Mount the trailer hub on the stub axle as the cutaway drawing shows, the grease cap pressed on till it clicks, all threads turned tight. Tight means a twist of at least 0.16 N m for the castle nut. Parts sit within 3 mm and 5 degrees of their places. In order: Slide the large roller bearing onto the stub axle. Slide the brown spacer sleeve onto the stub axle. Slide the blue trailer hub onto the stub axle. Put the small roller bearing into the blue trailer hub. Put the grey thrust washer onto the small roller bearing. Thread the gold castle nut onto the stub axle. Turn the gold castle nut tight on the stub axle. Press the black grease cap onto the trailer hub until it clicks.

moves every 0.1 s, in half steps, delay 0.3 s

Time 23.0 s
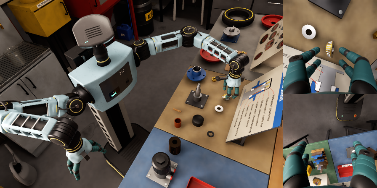C548 R425672324500600500566500575112t519434631i519566631m481566631r481434631e353624349 L594717432500600500510500600043t519528631i519469631m481469631r481531631e543657489

L500528500500506500500t500495500i500505500m500506500r500495500
L498526500t500497500i500501500m500505500r500495500
L500520502t500496499i500506498m500505498r500494498
L500516502t500490496i500518493m500516493r500484493
Lt500485493i500527487m500525487r500476488
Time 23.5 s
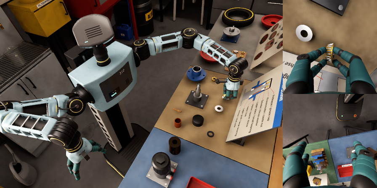C548 R425672324500600500566500575112t519434631i519566631m481566631r481434631e353624349 L595723432500600500514500599015t519515631i519484632m481485631r481515631e544659488

Li500525488m500524488r500477489
Li500525488r500477489
L500506500498500500500t500485493i500526487m500525487r500476488
hold
hold
hold
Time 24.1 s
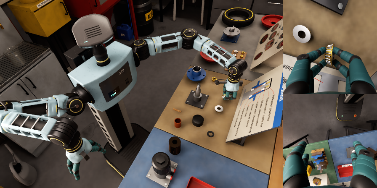C548 R425672324500600500566500575112t519434631i519566631m481566631r481434631e353624349 L595725432500600501515499599013t519513630i519484631m481485631r481514631e544659488

L500504502494500501500
L499500504485500501500
L502498511472500504500
L502498519458500507500
L503502525443500510500
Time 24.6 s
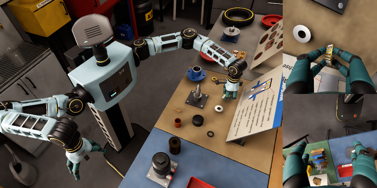C548 R425672324500600500566500575112t519434631i519566631m481566631r481434631e353624349 L595725432500600499515501599013t519513630i519484631m481485631r481514631e544659488

L502504529434500510500
L503508531430500510500
L504512529432500510500
L505514526439500509500
L504516521449500508500
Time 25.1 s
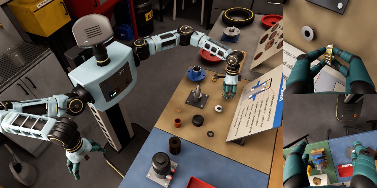C548 R425672324500600500566499575112t519434631i519566631m481566631r481434631e353624349 L595724435494594466514534593013t519513630i519484631m481485631r481514630e540662500

L503514513466498505500
hold
hold
hold
hold
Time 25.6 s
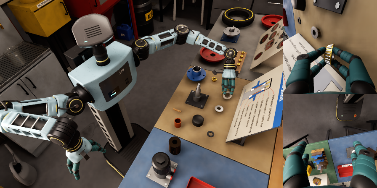C548 R425672324500600500566500575112t519434631i519566631m481566631r481434631e353624349 L596725440490575435511566574012t519512630i519484631m481485631r481513630e536665509

L500500500t500486495i500527486m500527486r500478490
hold
hold
hold
Lt500484493m500524487r500476488
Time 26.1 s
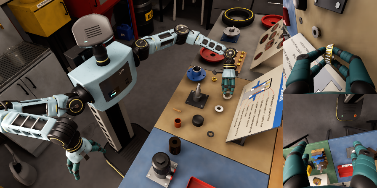C548 R425672324500600500566500575112t519434631i519566631m481566631r481434631e353624349 L596725440490574434511567573013t519513630i519484631m481485631r481514630e535666510

L498498502
hold
hold
hold
Li500524488m500523488r500475487
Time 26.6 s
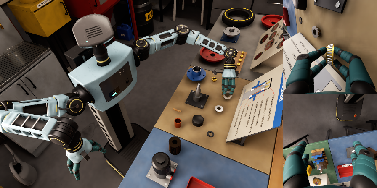C548 R425672324500600500566500575112t519434631i519566631m481566631r481434631e353624349 L596725440490574434511567574012t519514631i519486630m481487630r481515631e535666510

L498500500t500491496i500514494m500513494r500485494
L497504497t500499500i500501500m500501500r500499500
L497506497t500502500i500498500m500498500r500502500
Lt500504500i500496500m500496500r500504500
L498506498t500510500i500491500m500491500r500509500
Lt500523499i500478500m500478500r500522499
Lt500532498i500473501m500472501r500528499
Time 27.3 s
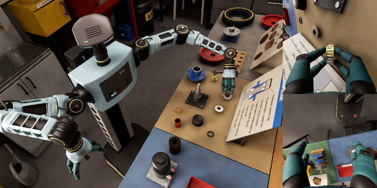C548 R425672324500600500566500575112t519434631i519566631m481566631r481434631e353624349 L596726440490574434511567573016t519516631i519484631m481485630r481517632e535666510

Lt500531496r500527497
Lt500521497r500520497
Lt500517497r500515497
Lr500512498
Lt500512499r500510499
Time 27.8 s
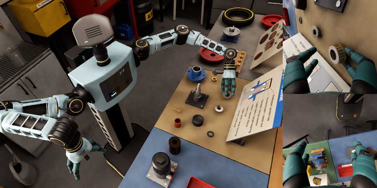C548 R425672324500600500566500575112t519434631i519566631m481566631r481434631e353624349 L596725439490574434511567573071t519545630i519458632m481458631r481544631e535666509

L500508508t500511500r500509500
L502506511t500510500r500508500
L503500515t500509500r500507500
L503490523r500506500
L503480531t500499501i500503500m500503500r500496501
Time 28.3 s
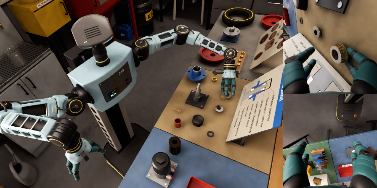C548 R425672323500600500566499575112t519434631i519566631m481566631r481434631e353624349 L596725439490574434511567574078t519549630i519455631m481455631r481549630e535666509

L503470535t500489501i500510500m500510500r500485501
L503464533502500498500t500479500i500521498m500521498r500473499
L501466525513500497500t500475498i500530495m500530495r500466496
L497478512528502496500t500504500i500491500m500491500r500506500
R498500500 L495490497544502495500
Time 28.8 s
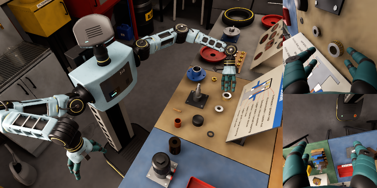C548 R426672324500600500566500575112t519434631i519566631m481566631r481434631e353624349 L597721444490574434511567574070t519546631i519460632m481460631r481544631e534665512

L493502484557500492500
L493510476566500490500
L493518474568500488500
L493522474566500488500
L494524478559500490500
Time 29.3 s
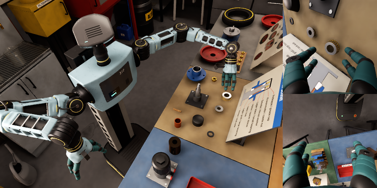C548 R425672324500600500566500575112t519434631i519566631m481566631r481434631e353624349 L596719445492589455513545588072t519545631i519457632m481457631r481543631e535663511

L495520485547500492500
L496514491532500495500
L497508495
hold
L498500500502500498500
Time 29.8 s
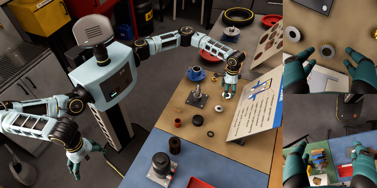C548 R425672324500600500566500575112t519434631i519566631m481566631r481434631e353624349 L596724442499600495515505599075t519546631i519455631m481454631r481545631e541662498

hold
hold
L498516491t500496500i500504500m500504500r500496500
L497532483t500489500i500511500m500511500r500489500
L497542485t500489500i500511500m500512500r500489500
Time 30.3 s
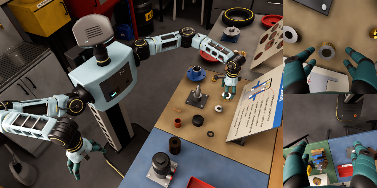C548 R425672324500600500566500575112t519434631i519566631m481566631r481434631e353624349 L596725441500600500515500599075t519546631i519455631m481454631r481545631e542662495

L498538491t500489500i500511500m500511500r500489500
L498524498t500488500i500512500m500512500r500488500
Lt500488500i500512500m500512500r500488500
Lt500497499i500504499m500504499r500496499
L498500500t500493498i500511497m500512497r500489497
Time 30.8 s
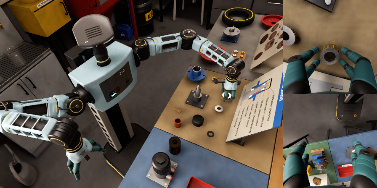C548 R425672324500600500566500575112t519434631i519566631m481566631r481434631e353624349 L596731439500600500515500599051t519533632i519466632m481466631r481534631e542663493

Lt500487495i500521493m500522493r500479493
Lt500485496i500523493m500523493r500478493
Lt500489497i500517495m500518495r500483495
hold
R498492502e502492498 L498492502e500488498
R498480502e502480498 L498480502e500474498
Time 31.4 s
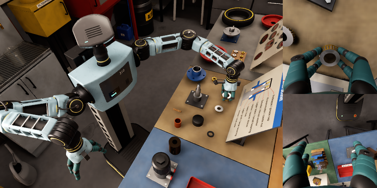C548 R425672324500600500566500575112t519434631i519566631m481566631r481434631e353624349 L596732439500600500515500599037t519526630i519473631m481473631r481527631e542664493

R498464502e502464498 L500462502e500460498
R498448502e502452500 L498446502t499488497i500519494m500520494r500481494e500450498
R496438501e504446501 L498432502t499486496i500522493m500523493r500478493e500446500
R496440501e504446501 L498434502t499485496i500523493m500524492r500477493e500446500
R498446502e502448498 L498444502t500484495i500524492m500525491r500476492e500450498
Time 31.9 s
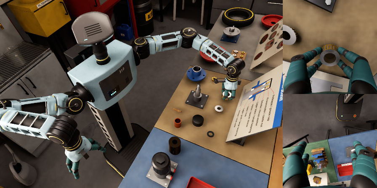C548 R425668324500600500566500575112t519434631i519566631m481566631r481434631e353621350 L596729439500600500515500599037t519526630i519473631m481473631r481527630e543661493

R498450502e502448498 L498448500e501450496
R498450502e502448498 L498448500e500450498
R498448502e502448498 L498444500e500448498
R498448502e502448498 L498444502e500448498
R496448501e502448498 L498446502e500450498
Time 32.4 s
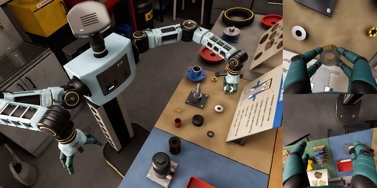C548 R425656324500600500566500575112t519434631i519566631m481566631r481434631e353611350 L596716439500600500515500599036t519526630i519474631m481473631r481526630e542650493

R496450501e500448498 L498450502e500450498
R496448501e500446498 L498446502e500448498
R498446502e502444498 L498442502e500444498
R498450502e503446497 L498446502e500446498
R498460502e501452496 L498458502e501452496
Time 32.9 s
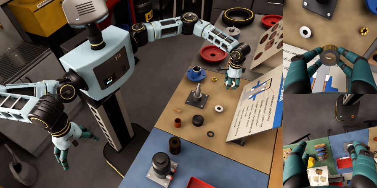C548 R425646324500600500566500575112t519434631i519566631m481566631r481434631e353600350 L596706439500600500515500599036t519526630i519474631m481473631r481526630e542639493

Re501468496 Le501470496
L498488500
hold
hold
hold
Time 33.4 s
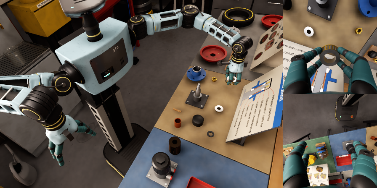C548 R425638324500600500566500575112t519434631i519566631m481566631r481434631e353590350 L596698439500600500515500599036t519526630i519474631m481473631r481526630e543629493

hold
L475482501498506500500
L451468500498514500500
L414460500498524500500
L387460500500534500500
L367464500500538500500
